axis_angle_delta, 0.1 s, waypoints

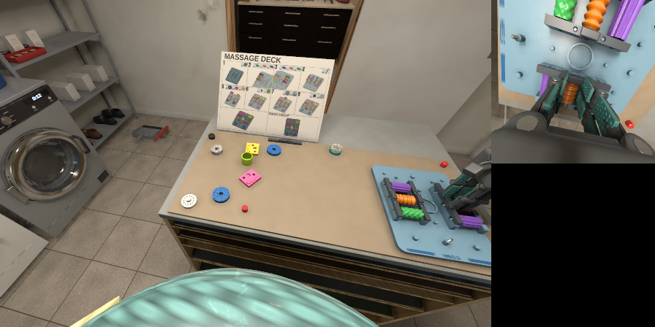R 609 -408 77, 1 0 -100, 99 17 1, 27. Camera 125 27 539, 65 23 -73, 34 -94 0

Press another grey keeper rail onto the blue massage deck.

position: -0.1 0.0 -1.0; rotation: -0.01 0.15 -0.99 0.5; gripper: 1.8
